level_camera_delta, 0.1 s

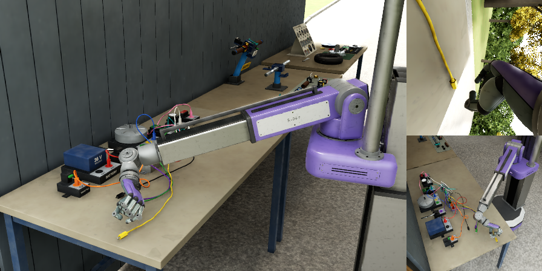R -244 748 1163, -48 59 -65, 77 -7 -63, 7, tips 17 29 103, 18 66 105, 6 36 86, -9 31 78, -18 32 70. Base. Camera 805, 0 37 93, 100 -1 0

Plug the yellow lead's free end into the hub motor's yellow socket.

R499521499500501500497t500502500i500497499m500501500r500500499l500500501 B500500500
